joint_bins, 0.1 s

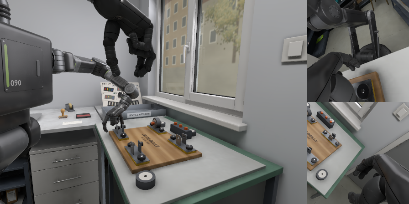R joints -23 132 43 121 112 -43 24, 416 -158 347, 0 0 -100, 82 58 0, 37, tips 15 21 124, 24 72 125, 6 73 125, -10 40 66, -22 39 59. L joints 96 77 -121 109 118 -78 -118, 262 347 56, 0 0 -100, 76 65 0, 80, tips 19 3 124, 24 -92 125, 7 -93 125, -10 -40 66, -22 -39 60. Torso joints 275. Base. Camera 466 -503 335, 1 99 -15, 100 0 2

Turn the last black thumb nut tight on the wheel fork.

128 128 128 128 128 128 128 98 128 128 128 128 128 128 128 128 128 128 128 128 128 128 128 128 128 128 128 128 128 128 204 128 128 128 128 128 128 128 128 128 128 128 128 128 128 128 128 128 128 128
